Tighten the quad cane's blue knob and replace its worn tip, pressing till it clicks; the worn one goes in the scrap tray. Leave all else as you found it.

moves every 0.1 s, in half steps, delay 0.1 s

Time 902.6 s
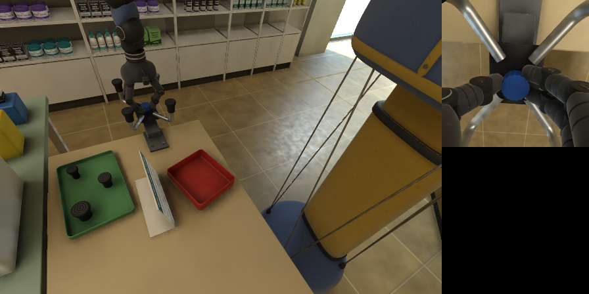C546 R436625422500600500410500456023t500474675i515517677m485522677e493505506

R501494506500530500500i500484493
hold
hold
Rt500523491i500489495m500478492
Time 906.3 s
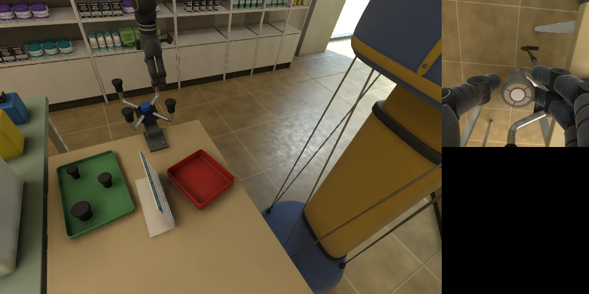C546 R440614452500600500547500412035t500471677i515529678m485528678e506487528

Rt500505500i500496500m500495500
Rt500505500i500496500m500495500
Rt500505500i500496500m500495500
Rt500505500i500496500m500495500
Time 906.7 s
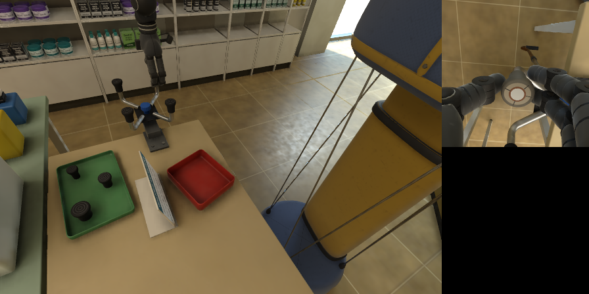C546 R440614452500600500547500412024t500477677i515524678m485522678e506487527

Rt500505500i500496500m500495500
Rt500500499i500496500m500495500
Rt500499500i500496501m500499500
Ri500495500
Rt500502500i500500499m500498500
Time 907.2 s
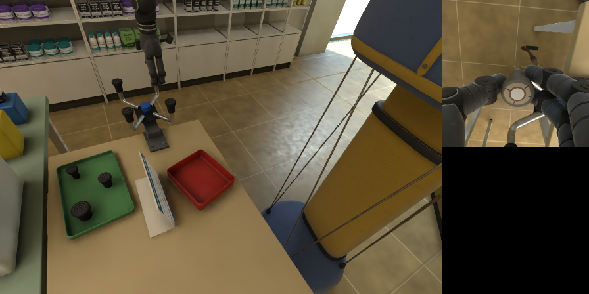C546 R440614452500600500547500412018t500478677i515519678m485519679e506487527

Rt500514495i500492496m500489496
R502494499t500523490i500485494m500482493
R502482499t500523489i500484493m500481492
R503466497t500523489i500483493m500481492
R505446497t500525487i500481492m500479491
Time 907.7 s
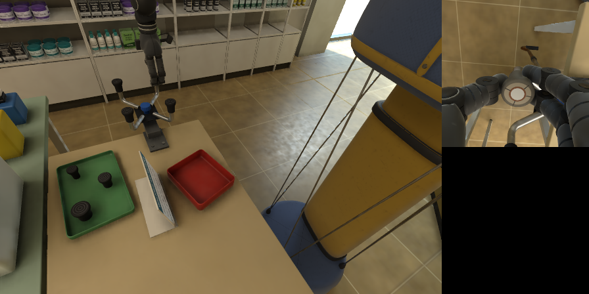C546 R440614452500600500547500412013t500481676i515517677m485517678e506487528

R507442496t500526487i500480492m500478490e503476505
R517438481t500527486i500478491m500478490
R528438461t500527486i500477490
R547456435t500528485m500477489e483478484
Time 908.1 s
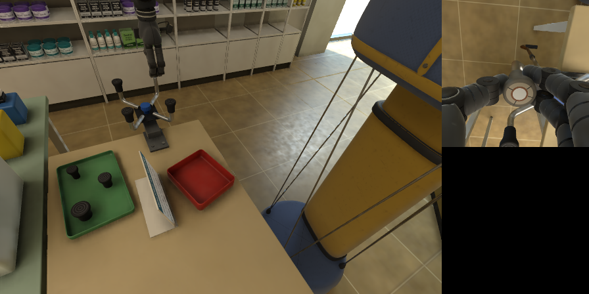C546 R441603451499600500547500412012t500482675i515518677m485515678e507482529

R559474418e470474470
R568486407e467484465
R570488406e464484460
R570490408e461480456
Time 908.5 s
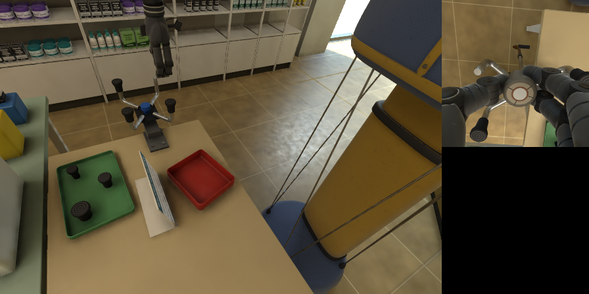C546 R452597435499600500547501412012t500482675i515518677m485515677e502478524

R570492408e460486451
R570500408e459498447
R570506408
R568512407e455500431
